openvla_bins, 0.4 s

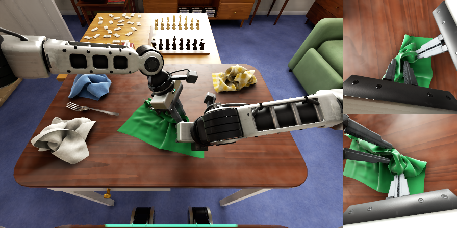R 50 70 487, -21 23 95, 98 4 20, 2. L 29 6 509, 40 65 65, -34 76 -55, 20. Base. Head 0 54. Camera 1260, 0 -58 -81

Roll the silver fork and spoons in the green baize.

128 128 128 128 128 128 7 121 118 116 128 128 128 46 128 128 128 128 128
